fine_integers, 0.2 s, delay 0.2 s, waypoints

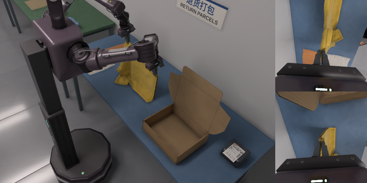R 552 -236 1048, 21 0 -98, -98 -1 -21, 4. L 551 79 1135, 21 0 -98, -98 -1 -21, 4. Base. Camera -291 -1102 2042, 45 56 -70, 80 -60 4
55239,-23602,104761,-21231,20999,-2232,435,55097,7927,113507,-21134,20994,-2259,382,0,0,0

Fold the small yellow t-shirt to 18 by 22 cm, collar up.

57713,-23603,102525,-21000,20791,-2527,526,57501,8006,111222,-20938,20863,-2565,0,6,39,-1
